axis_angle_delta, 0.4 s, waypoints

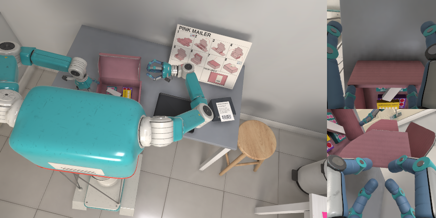R 467 -186 159, -8 99 -7, 91 10 39, 29, tips 0 -26 119, 21 0 117, 0 17 116, -16 0 116. L 325 120 85, 0 -1 -100, 66 75 -1, 126, tips 0 72 123, 73 0 123, 0 -73 123, -73 0 124. Base. Camera -271 -241 1256, 43 -5 -90, 11 -99 10

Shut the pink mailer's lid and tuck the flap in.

right position: 0.0 -0.2 0.0; rotation: 0.32 0.42 0.85 0.2; gripper: 7.7; thumb: 0.0 -2.0 0.4; index: 2.4 0.0 0.6; middle: 0.0 2.9 0.8; ring: -3.0 0.0 0.8
left position: 0.0 0.1 -0.2; rotation: 0.77 0.62 0.17 0.7; index: -0.1 0.0 0.0; middle: 0.0 0.2 0.0; ring: 0.3 0.0 0.0
